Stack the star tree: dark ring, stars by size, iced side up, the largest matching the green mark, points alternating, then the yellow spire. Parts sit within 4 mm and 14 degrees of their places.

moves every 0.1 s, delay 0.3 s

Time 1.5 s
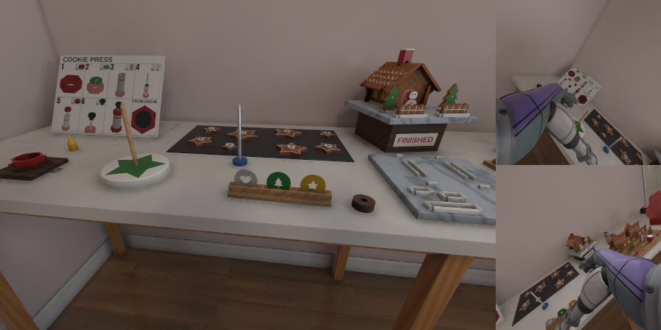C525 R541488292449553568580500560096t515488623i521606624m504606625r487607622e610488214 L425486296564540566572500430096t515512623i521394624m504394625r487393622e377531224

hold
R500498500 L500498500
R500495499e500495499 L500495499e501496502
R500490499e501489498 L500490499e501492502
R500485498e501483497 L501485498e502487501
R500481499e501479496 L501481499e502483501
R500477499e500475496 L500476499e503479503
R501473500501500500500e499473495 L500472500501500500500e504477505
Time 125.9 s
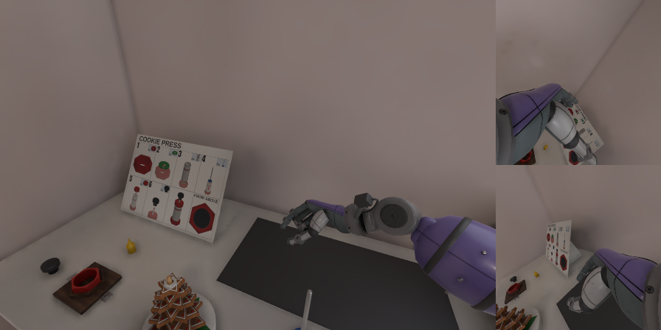C525 R524593353422561486483500598023t515520624i515573625m506544574r490540566e604573272 L421488314564540565571500430096t515512623i521394624m504394625r487393622e381537244

hold
B500500501
B504504508
B511511522
B519519539
B526527553
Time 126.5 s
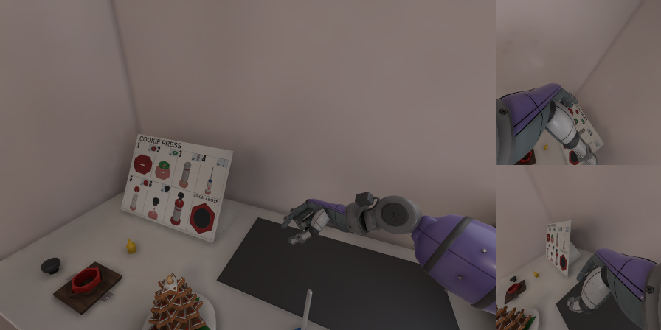C525 R524593354422561486483500599023t515520624i515573625m506544574r490540566e604573272 L421488314564540565571500430096t515512623i521394624m504394625r487393622e381537244

B531532563
B535536570
B535536571
B534536570
B529531562
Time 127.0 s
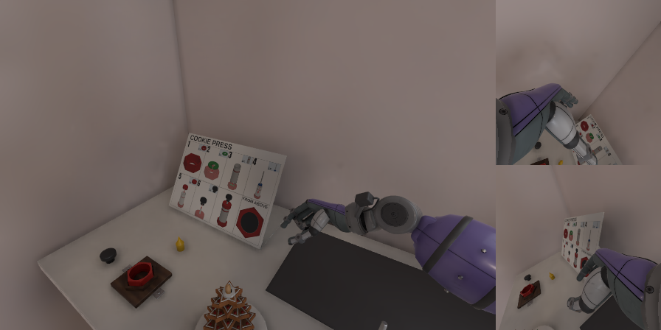C525 R524593353422561486483500598023t515520624i515573625m506544574r490540566e608573268 L421488314564540565572500430096t515512623i521394624m504394625r487393622e384537245

B525526552
B518519538
B510510520
hold
hold
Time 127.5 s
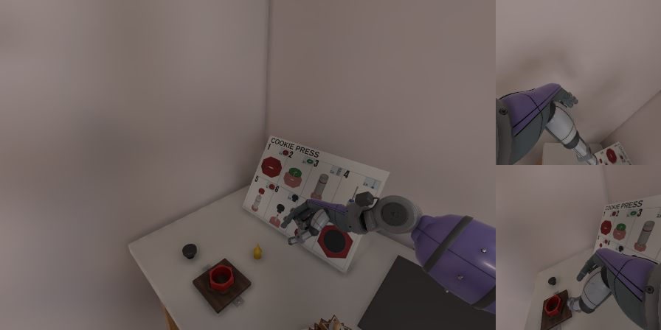C525 R524593353422561486483500598023t515520624i515573625m506544574r490540566e607573270 L421489314564540565571500430096t515512623i521394624m504394625r487393622e383537244

hold
hold
hold
hold
hold
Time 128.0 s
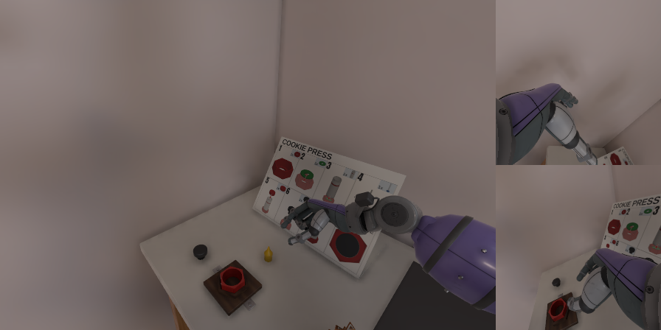C525 R524593354422561486483500598023t515520624i515573625m506544574r490540566e604573273 L421488314564540565571500430096t515512623i521394624m504394625r487393622e381537244

hold
hold
R504496508500500499500
R508494517
R510498530500499498500
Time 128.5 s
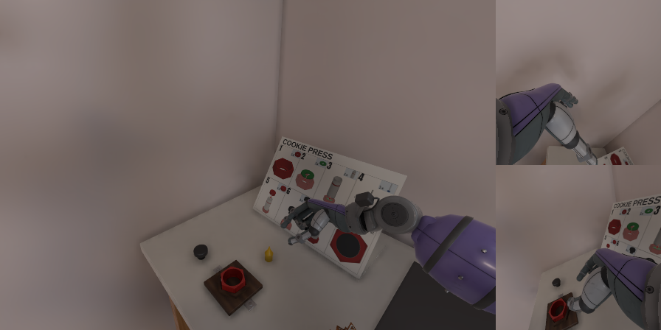C525 R524593354422561486483500599023t515520624i515573625m506544574r490540566e604573272 L421488314564540565571500430096t515512623i521394624m504394625r487393622e381537244

R509508537500499498500
R504524536501500497500
R501539530501503496500
R499549521501505495500
R500550514501506495500
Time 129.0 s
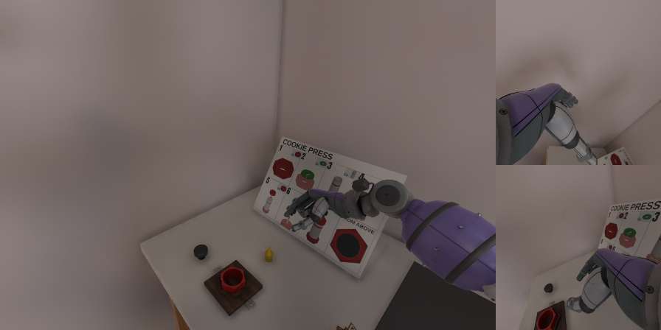C525 R528594366423562485482500598023t515520624i515573625m506544574r490540566e598574279 L421488314564540565571500430096t515512623i521394624m504394625r487393622e381537244

R500544508501504496500
R500535504501503498500
R500524501
R500515500500501499500
R500506501
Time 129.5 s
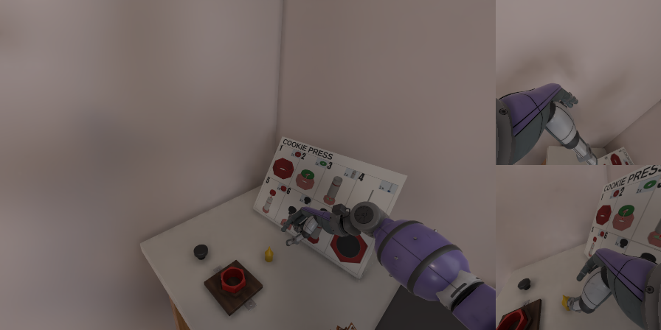C525 R528617375427568491488500599023t515520624i515573625m506544574r490540566e587581283 L421488314564540565571500430096t515512623i521394624m504394625r487393622e381537244

hold
hold
hold
R495505498
R488510497
R484514496
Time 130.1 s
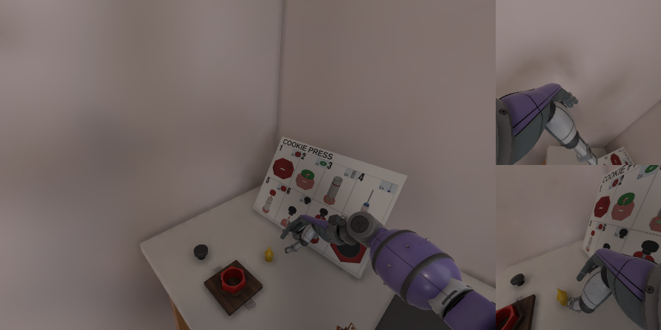C525 R527622375427568492489500599023t515520624i515573625m506544574r490540566e585583283 L421488314564540565571500430096t515512623i521394624m504394625r487393622e381537244

R486513498
R488512498
R489511498
R489510499e494502502
R489510499
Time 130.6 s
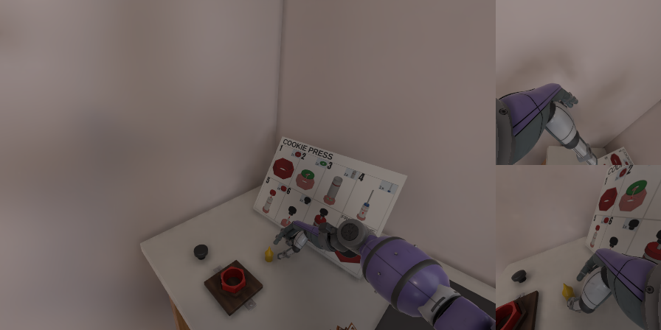C525 R522627374427568492489500599023t515520624i515573625m506544574r490540566e582586283 L421488314564540565571500430096t515512623i521394624m504394625r487393622e381537244

R492508500
R494507499
hold
hold
hold
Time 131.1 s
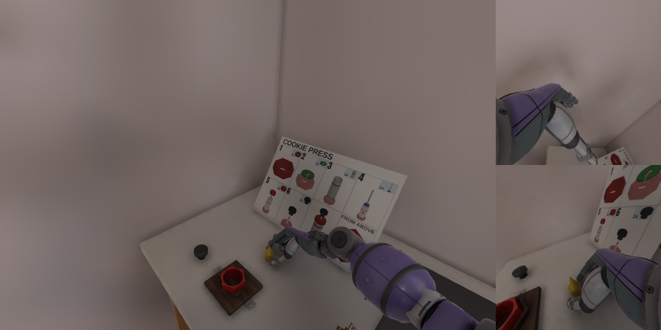C525 R517632373427568492489500599023t515520624i515573625m506544574r490540566e578587284 L421488314564540565571500430096t515512623i521394624m504394625r487393622e381537244

Rt500503500i500499500
Rt500505500i500496500
hold
Rt500504500i500496500
Rt500504500i500496500
Ri500496500
Rt500504500i500496500
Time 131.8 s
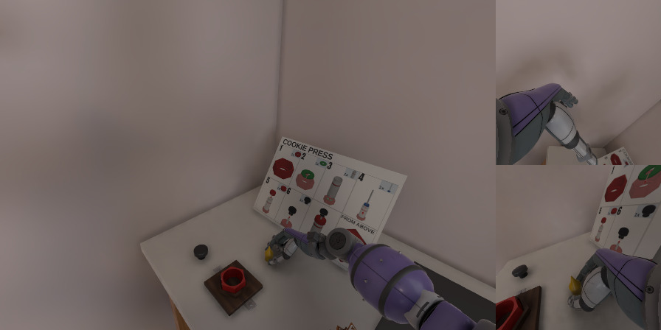C525 R516633373427568492489500599017t516524624i515570625m506544574r490540566e578588284 L421488314564540565571500430096t515512623i521394624m504394625r487393622e381537244

Rt500504500i500496500
Rt499504500i500496500
Rt500501500i500499500
Rt500506498i501494498m500500499r500500499
Rt501512496i502488496m500500497r500500497
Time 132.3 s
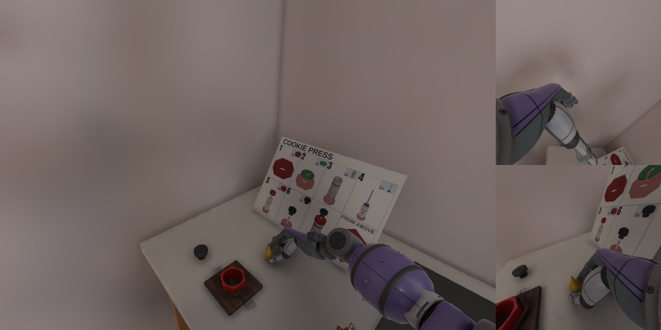C525 R516633373427568492489500599010t516529625i515565625m506544574r490540566e578588284 L421488314564540565571500430096t515512623i521394624m504394625r487393622e381537244

R500499500t501513496i502487496
R500491500t501514496i502487496m500500497r500500497
R500482500t501513496m500500497r500500497
R500474500m500500497
R500472499m500500497r500500497
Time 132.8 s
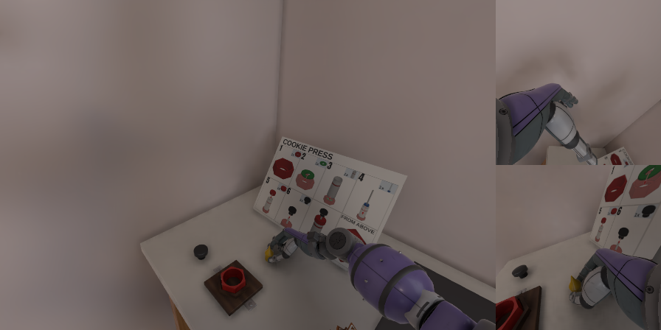C525 R516632373427568492489500599008t516531624i516564625m507544571r490540563e578588283 L421488314564540565571500430096t515512623i521394624m504394625r487393622e381537244

R501464499500498501500
R502457497499496502500m500500497r500501497
R505449492499493503500
R507446485499492504500m500500497e522481499
R510448475500493504500i501487496r500501499e529481491
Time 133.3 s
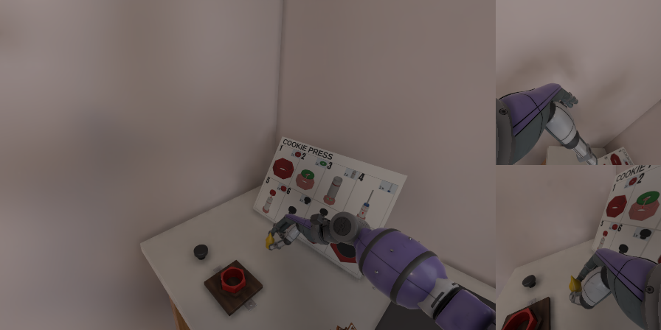C525 R517618373427568491488500599008t515531624i516564625m507544567r490540559e583584284 L421488314564540565571500430096t515512623i521394624m504394625r487393622e381537244

R512455466499496504500
R514462458m500501499r500501499
R516470453499500502500
R516475448499501502500
R516480447500502501500
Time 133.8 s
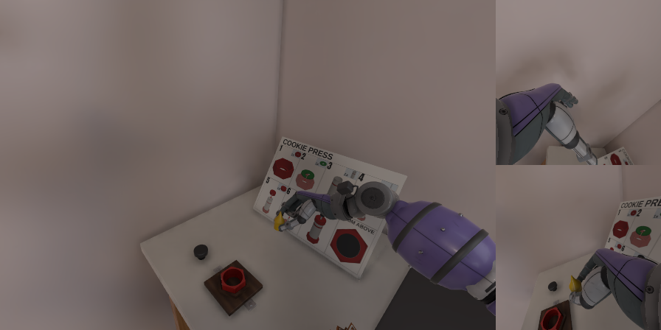C525 R521593361425564484479500598008t515531624i515564625m507544564r490542557e595575281 L421489314564540565571500430096t515512623i521394624m504394625r487393622e381537244

R516484445500502499500
R515486445500500498500
R514489444500497498500
R514492445500495497500e512401468
R518496450500492496500e503428468
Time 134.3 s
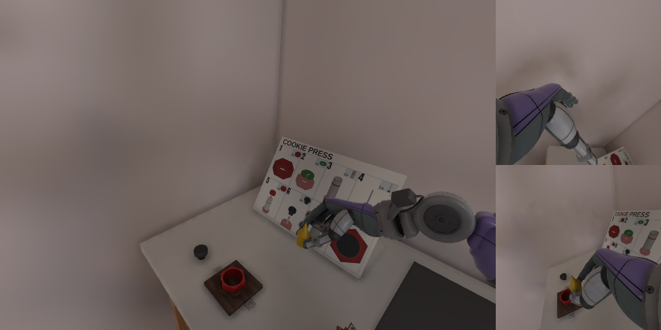C525 R529582335424564486482500598008t515531624i515564625m507545563r490542556e616559262 L421489314564540565571500430096t515512623i521394624m504394625r487393622e381537244

R521499455501489497500e503468463
R520506460501486499500
R516514468501486500500
R510519481500490500500
R505517493
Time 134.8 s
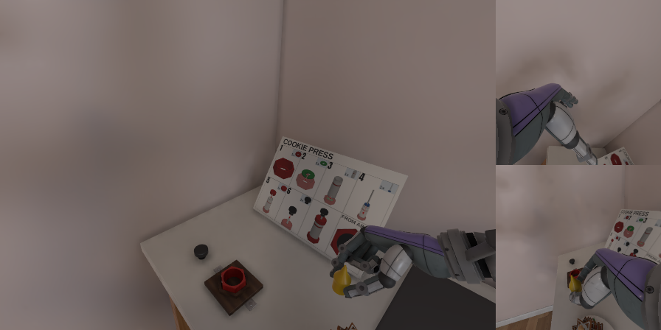C525 R538579308430568477469500595008t515531624i515564625m507545563r490542556e623522244 L421488314564540565571500430096t515512623i521394624m504394625r487393622e381537244

R501511499
hold
R500501500500500499500
hold
hold
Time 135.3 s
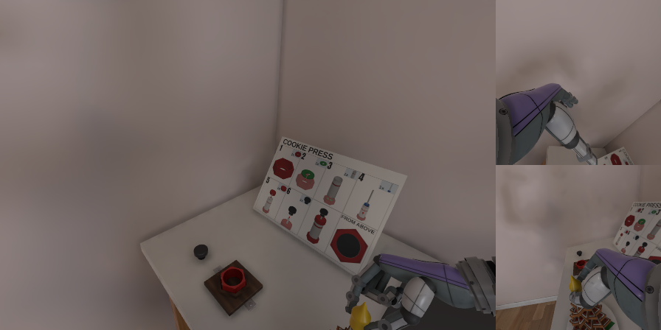C525 R541586301433568470459500591008t515531624i515564625m507545563r490542556e624525239 L421488314564540565571500430096t515512623i521394624m504394625r487393622e381537243

R501505499
R502510498
R501512499
R501512500
R500511500
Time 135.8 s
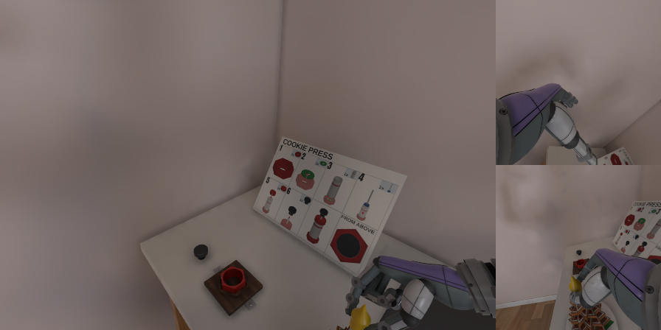C525 R541588300434568470459500591008t515531624i515564625m507545563r490542556e624525239 L421488314564540565571500430096t515512623i521394624m504394625r487393622e381537244

R500509500
hold
hold
hold
Rt501506498i501493498
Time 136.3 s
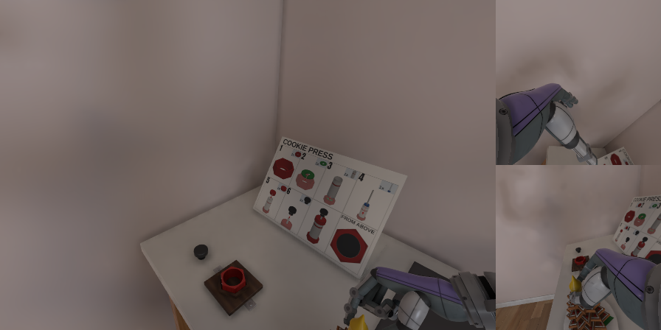C525 R541593300433568470459500591008t516531624i515564625m507545563r490542556e625528241 L421488314564540565571500430096t515512623i521394624m504394625r487393622e381537244

Rt500499500i500499500
Ri500501500
Rt500499500i500502500
Rt500498500i500502500
Rt500497500i500502500
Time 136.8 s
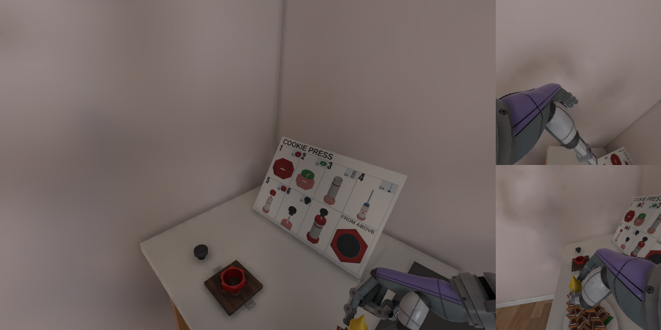C525 R542593300434568470459500591010t516530624i515565625m507545563r490542556e625528241 L421488314564540565571500430096t515512623i521394624m504394625r487393622e381537244

Rt500491500i500508500m500499504r500499504
Rt500490500i500509500m500498507r500499505
Rt499491500m500498508r500499505
Ri500504500m499500506r500499506
Rm499501504r500499505
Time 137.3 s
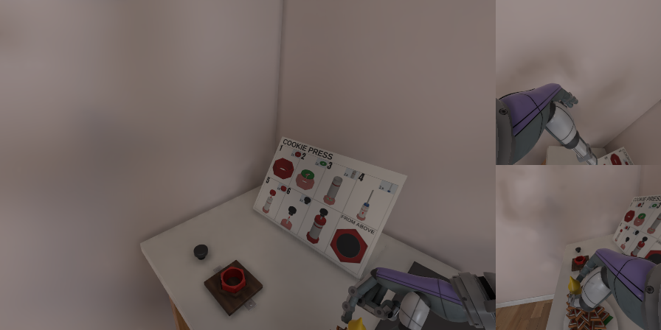C525 R542593300434568470459500591019t516524624i515571625m507544565r490542558e625528241 L421488314564540565571500430096t515512623i521394624m504394625r487393622e381537244

hold
R503496501m500500502
R507489503
R512482505
R514479506
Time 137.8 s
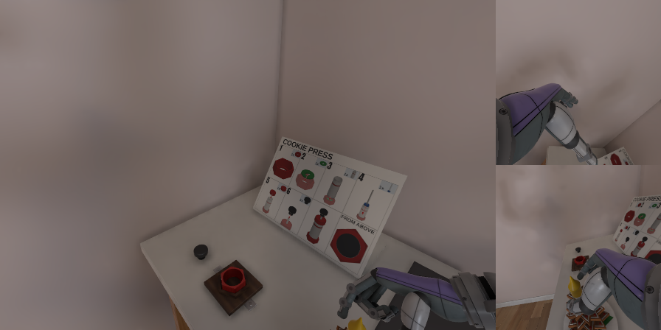C525 R542593300434568470459500591028t515517624i515577625m506544573r490540565e625528241 L421488314564540565571500430096t515512623i521394624m504394625r487393622e381537244

R517476503
R522473496500499501500e500493476
R529472486e500498463
R535474478e498502455
R538477473e496506452
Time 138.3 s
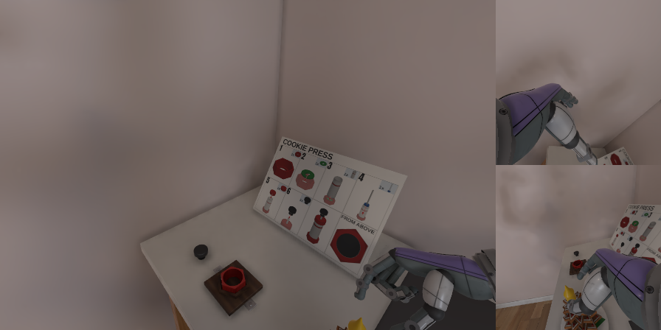C525 R549583302434568470459500591028t515517624i515577625m506543574r490540566e624524236 L421488314564540565571500430096t515512623i521394624m504394625r487393622e381537243

R537480472e494510454
R531484476e494509464
R525489482499500500500e494502475
R516493489
R507497495
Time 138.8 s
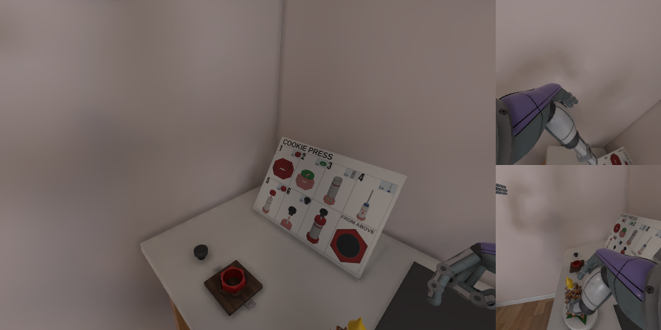C525 R566571290433568470458499591028t515517624i515577625m506543574r490540566e623525215 L421488314564540565571500430096t515512623i521394624m504394625r487393622e381537244

R502499499500500499500
hold
hold
hold
hold
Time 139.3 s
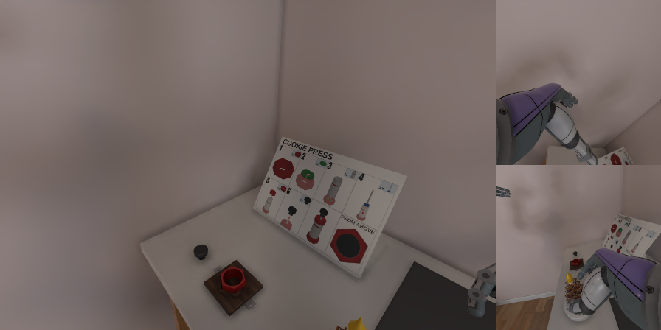C525 R572568286433568470459500591028t515517624i515577625m506543574r490540566e621525207 L421489314564540565571500430096t515512623i521394624m504394625r487393622e381537243

hold
hold
hold
hold
hold
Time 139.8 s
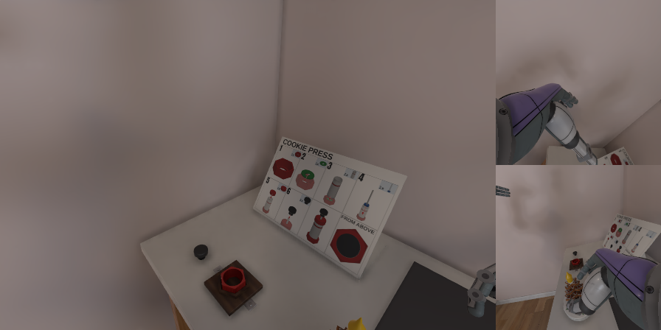C525 R572568286434568470459500591028t515517624i515577625m506543574r490540566e621525207 L421489314564540565571500430096t515512623i521394624m504394625r487393622e381537244

hold
hold
hold
hold
hold
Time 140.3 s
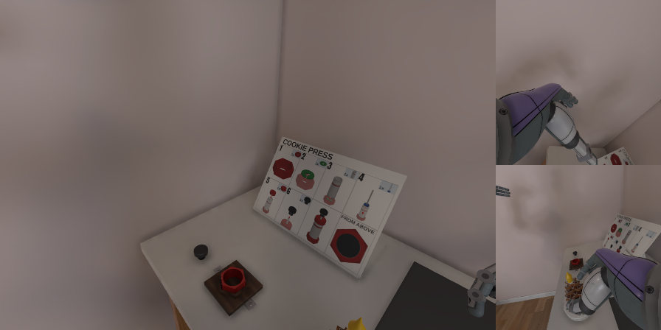C525 R572568286434568470459500591028t515517624i515577625m506543574r490540566e621525207 L421489314564540565571500430096t515512623i521394624m504394625r487393622e381537244

done
